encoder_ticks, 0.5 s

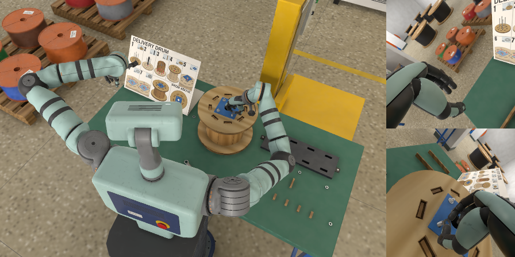R joints 53 38 -28 86 -130 102 110, 512 -130 216, 0 0 -100, 17 98 0, 5, tips 15 26 90, 15 49 92, 6 36 58. L joints 101 93 -86 126 122 -128 161, 398 376 348, 0 0 -100, -41 -91 0, 27, tips 13 -20 104, 18 -59 105, 3 -59 105. Torso joints 346. Base. Camera -332 -259 1289, 54 21 -82, 34 -94 -1
2651,2478,1730,3025,570,3210,3295,5,15,26,90,15,49,92,6,36,58,3193,3107,1074,3477,3441,590,3879,27,13,-20,104,18,-59,105,3,-59,105,346,0,0,2048

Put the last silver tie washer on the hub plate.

2639,2472,1727,3031,564,3199,3301,1,15,28,89,16,47,90,5,36,59,3192,3107,1074,3476,3440,590,3879,27,13,-20,104,18,-59,105,3,-59,105,346,0,0,2048
